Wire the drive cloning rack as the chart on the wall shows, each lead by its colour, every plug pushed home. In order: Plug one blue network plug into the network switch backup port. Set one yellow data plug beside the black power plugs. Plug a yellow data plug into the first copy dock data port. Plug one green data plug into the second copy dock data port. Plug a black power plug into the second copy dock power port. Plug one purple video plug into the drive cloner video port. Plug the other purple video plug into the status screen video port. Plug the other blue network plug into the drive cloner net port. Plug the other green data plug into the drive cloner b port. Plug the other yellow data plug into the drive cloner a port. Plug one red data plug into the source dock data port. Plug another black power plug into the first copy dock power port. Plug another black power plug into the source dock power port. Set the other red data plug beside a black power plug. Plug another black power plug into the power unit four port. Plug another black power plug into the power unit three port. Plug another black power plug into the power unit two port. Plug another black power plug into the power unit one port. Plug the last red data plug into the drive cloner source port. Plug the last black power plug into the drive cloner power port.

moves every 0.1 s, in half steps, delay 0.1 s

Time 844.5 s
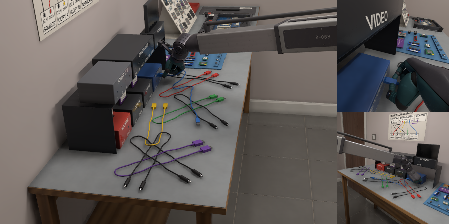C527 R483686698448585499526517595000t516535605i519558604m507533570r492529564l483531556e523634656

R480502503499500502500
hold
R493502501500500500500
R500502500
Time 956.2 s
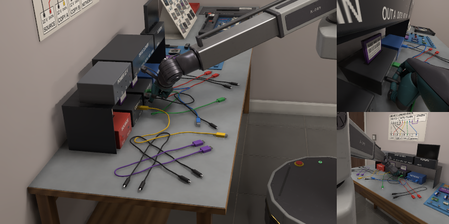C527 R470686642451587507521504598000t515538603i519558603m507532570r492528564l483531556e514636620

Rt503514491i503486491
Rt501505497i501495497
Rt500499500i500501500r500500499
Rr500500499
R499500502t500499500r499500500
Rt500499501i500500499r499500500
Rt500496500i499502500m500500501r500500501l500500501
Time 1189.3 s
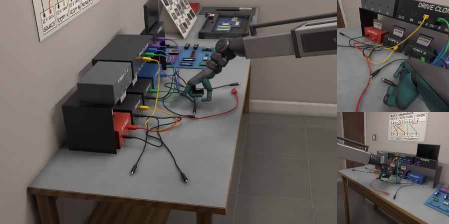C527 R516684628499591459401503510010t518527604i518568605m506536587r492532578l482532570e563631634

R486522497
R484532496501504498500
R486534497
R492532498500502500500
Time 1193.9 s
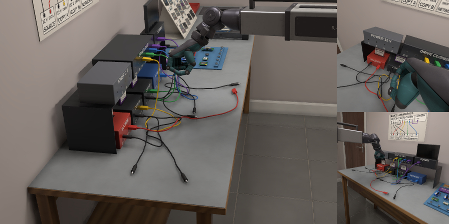C527 R499646603493591460404504527000t517543602i520551601m506534582r492530575l483531566e553599607

R447468408498514499500m500499496r500499496l501499496
R447466408497514501500i504485487m500499496r500499496l500499496
R457472429499518502500m500499496r500499496
R471484473499528502500m500499496r500499496l500500498
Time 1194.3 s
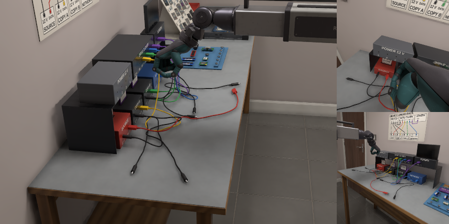C527 R487639581488591461408505538000t517543602i520551602m507533577r492529570l484530560e544593588

R483498507499536502500m500499496r500499496l501501498
R487502520499540502500m500499496r500500496
R489504521499540502500m500500497r500500496l500501499
R489504521499540502500m500500497l500501499
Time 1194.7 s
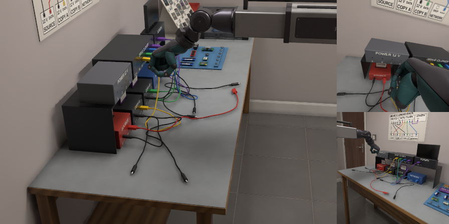C527 R482638581478591465420504560000t517543602i520551602m507532572r492528567l484531558e542592580

R487504520499540502500m500501498r500500497
R487502520499540502500
R488502518500540500500r500501498
R487504520500540500500l500500501
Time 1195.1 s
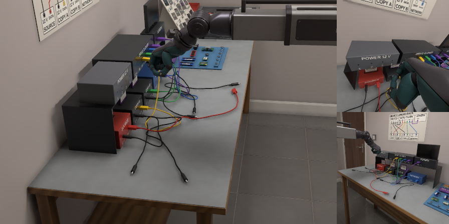C527 R479638585467590471441504580000t517543602i520551602m507533570r492528565l483531556e540593575

R487504520500540500500
R487504520500540500500
R487502520499540502500
R485502519499540502500
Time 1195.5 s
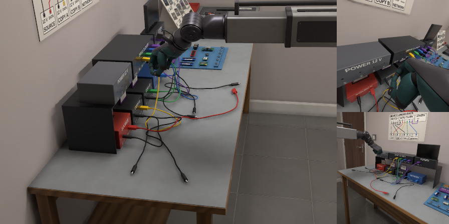C527 R476639590460590482466504594000t517543602i520551602m507533570r492529564l483531556e535593570

R486502517500540500500
R485502519500540500500
R485504519500540500500
R486504517500540500500
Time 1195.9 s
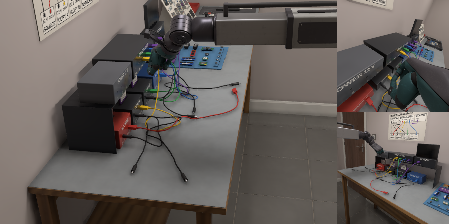C527 R474639593456589492491505599000t517543602i520551602m507533570r492529564l483531556e526594567

R484506517502536501500
R482512517500530500500
R481520515500522500500
R481524510
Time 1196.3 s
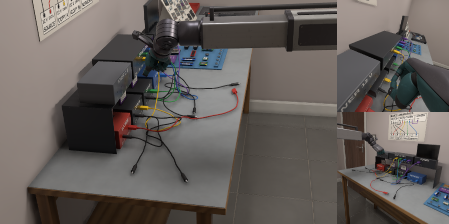C527 R470641597455589504519505598000t517543602i520551602m507533570r492529564l483531556e516595564

R485522508
R491512504
hold
hold
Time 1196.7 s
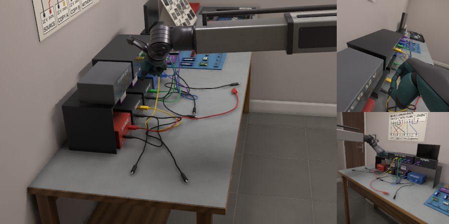C527 R467645598455589506521504598000t517543602i520551602m507533570r492529564l483531556e512599565

R501500503
R501500503
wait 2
R506500506500496500500t503515489i503487489m500500501
R515502510500490500500t502505496i501497496m500500503r499500503l500501504
R524504515498482499500t500492501i498511502m500502508r499501507l500499509
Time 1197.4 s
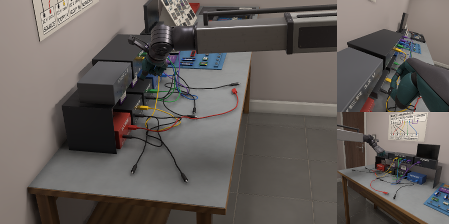C527 R468645598455589505519504598000t517543602i520551602m507533570r492529564l483531556e512599565

R531506519498476499500t500486503i497517504m500502510r499502512l500501512
R540506524500470500500t499486502l500501510
R547508527501464498500t500490502r500501506
R550508529501462498500m500501503l500500504
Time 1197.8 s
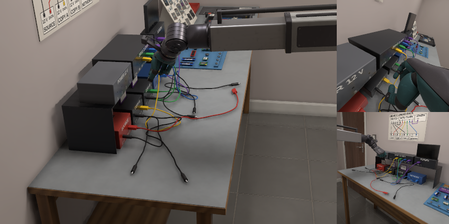C527 R474646601455589498504504600003t517532604i518565605m507534580r491531576l483532567e523600571

R549508531501460498500t501498500i500501500m500501503r500500501l500500502
R550510529499460497500
R550510529498460499500m499501503
R550508529500460500500m499501503
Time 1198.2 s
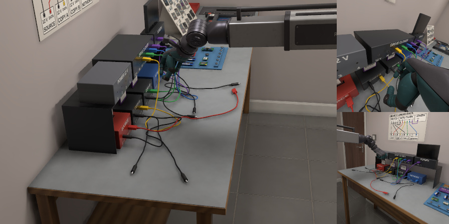C527 R486648607460590484472504596010t518527604i518568605m507535583r491531579l482532570e539601581

R549508531501460498500
R549508531501460498500m500501502
R549510531501460498500
R550510529501460498500m500500501
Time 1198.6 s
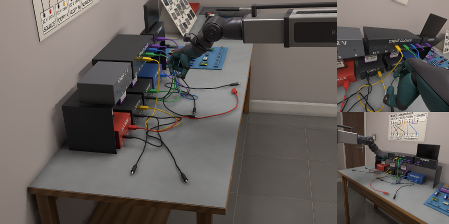C527 R495650612466591475448504586010t518527604i518569605m506536586r491531579l482532570e552602593

R550510529501460498500
R550510529503458499500
R550510529503458499500
R548508528501460498500
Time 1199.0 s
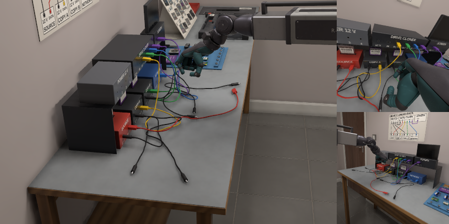C527 R506652618475591468426503567010t518527604i518569605m506536587r491531579l482532570e563604606

R548510528501460498500
R546522529503460499500
R542538527503462499500
R526558519501472498500
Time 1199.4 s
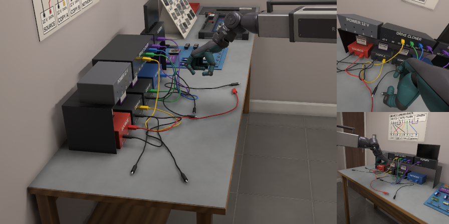C527 R517655624486592464410503543010t518527604i518569605m506536587r491531579l482532570e570606618

R510570507501484498500
R501564503
R499546502
R499524502
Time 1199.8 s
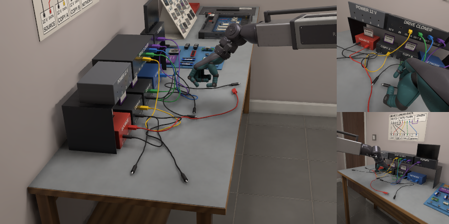C527 R520669626491592463405503530010t518527604i518569605m506536587r491531579l482532570e571617624

hold
R500502500
hold
hold
R499500502
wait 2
R496506503500494500500
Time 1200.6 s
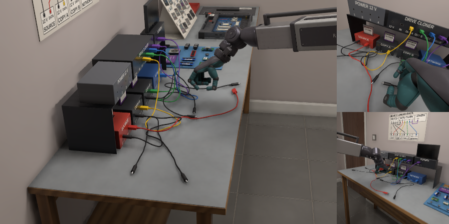C527 R520671626491593463405503530010t518527604i518569605m506536587r491531579l482532570e571619624

R491512504500490500500
R485520508500484500500
R482528508500480500500
R481536510500478500500
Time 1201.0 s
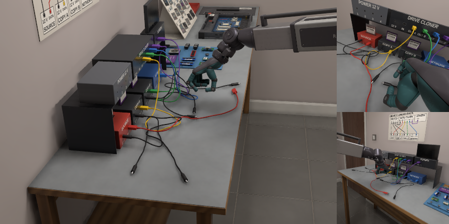C527 R519673626494593463403503524010t518527604i518569605m506536587r491531579l482532570e568621627

R481540510500480500500
R487542507500486500500
R494538503
R499522502
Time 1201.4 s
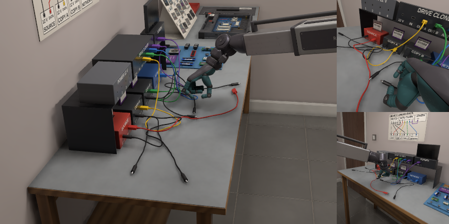C527 R516680628499593462401503511010t518527604i518569605m506536587r491531579l482532570e562629632

hold
hold
hold
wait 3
R492508498499500497500
